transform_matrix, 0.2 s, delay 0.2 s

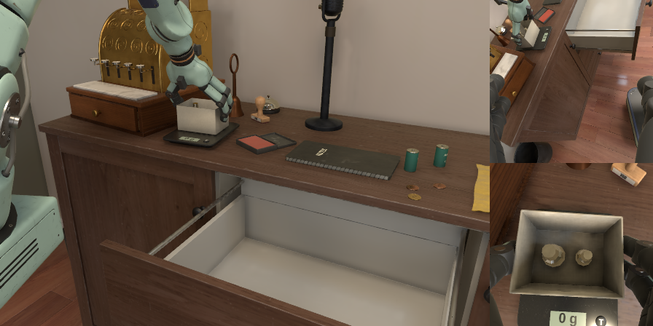R 736 -368 325, 52 -13 -85, -25 -97 0, 109, tips 0 -69 176, 15 63 178, -15 63 178. L 423 76 539, 21 -73 -65, -95 -1 -30, 152, tips 0 92 177, 15 -91 178, -15 -91 178. Camera -372 -611 645, 91 11 -39, 12 -99 0
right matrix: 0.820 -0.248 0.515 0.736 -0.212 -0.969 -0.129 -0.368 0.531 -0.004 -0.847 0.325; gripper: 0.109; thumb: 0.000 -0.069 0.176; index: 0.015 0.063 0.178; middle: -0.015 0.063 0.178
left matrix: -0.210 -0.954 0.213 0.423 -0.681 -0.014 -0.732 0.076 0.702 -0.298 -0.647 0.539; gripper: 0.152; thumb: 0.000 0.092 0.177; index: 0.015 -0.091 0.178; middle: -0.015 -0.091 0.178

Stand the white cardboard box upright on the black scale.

right matrix: 0.820 -0.248 0.515 0.736 -0.212 -0.969 -0.129 -0.368 0.531 -0.003 -0.847 0.322; gripper: 0.094; thumb: 0.000 -0.060 0.177; index: 0.015 0.056 0.178; middle: -0.015 0.056 0.178
left matrix: -0.210 -0.954 0.213 0.422 -0.681 -0.014 -0.732 0.077 0.702 -0.299 -0.647 0.539
